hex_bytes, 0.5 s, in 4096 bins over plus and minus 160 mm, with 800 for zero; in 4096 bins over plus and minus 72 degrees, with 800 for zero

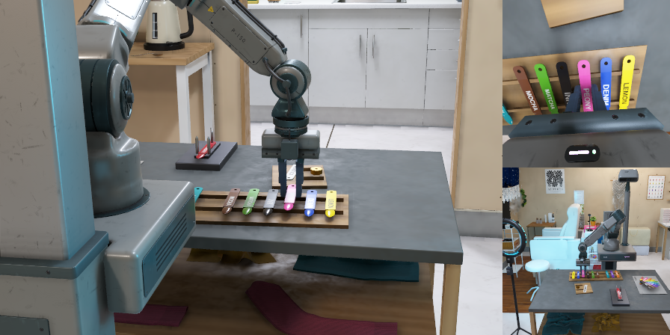R 70 470 1331, 0 100 0, 99 0 -14, 19. Base. Camera 508, -1 30 95, 100 2 0

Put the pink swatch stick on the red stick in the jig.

C274C460A800803814E86800800800
